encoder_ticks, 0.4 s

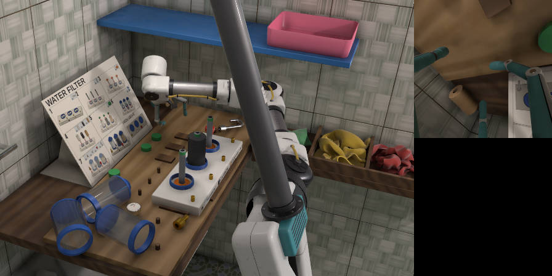R joints 129 70 -106 92 65 -97 -12, 671 -663 831, 9 -51 -85, 87 46 -18, 97, tips 0 -73 200, 17 10 201, -63 37 200. Torso joints 112. Base. Camera -25 849 1702, 29 -82 -50, -93 -36 5
3521,2848,840,3100,2785,946,1911,97,0,-73,200,17,10,201,-63,37,200,112,0,0,2048

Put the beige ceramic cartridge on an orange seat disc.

3514,2844,839,3099,2782,950,1917,91,0,-73,200,7,4,200,-63,37,200,112,0,0,2048
